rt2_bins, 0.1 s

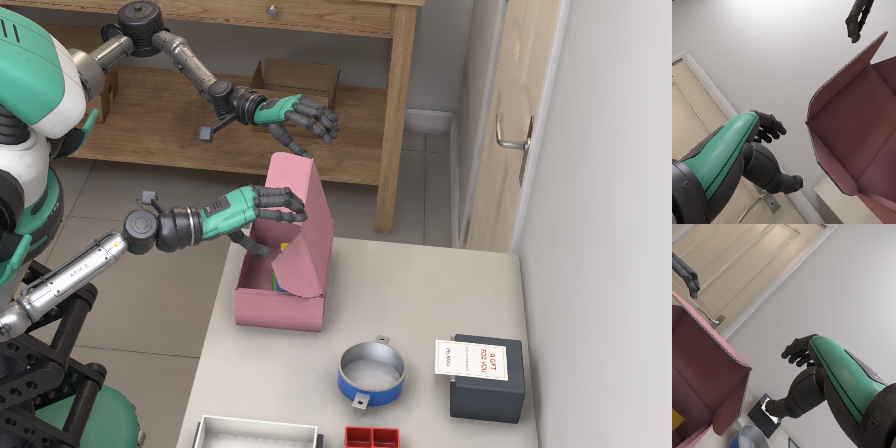R 584 -188 1131, 74 24 -63, 54 34 77, 70, tips 15 4 124, 21 89 125, 4 89 125, -13 90 121, -28 91 109. L 614 127 1084, 80 -30 -52, -40 37 -84, 70, tips 15 -4 125, 21 -89 125, 4 -89 125, -13 -90 122, -27 -91 109. Base. Camera 725 -1425 2095, -3 79 -61, 99 9 6

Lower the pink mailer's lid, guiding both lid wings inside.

0 133 129 118 129 121 133 68 128 128 128 128 128 128 128 128 128 128 128 128 128 128 128 128 128 128 128 128 128 68 128 128 128 128 128 128 128 128 128 128 128 128 128 128 128 128 128 128
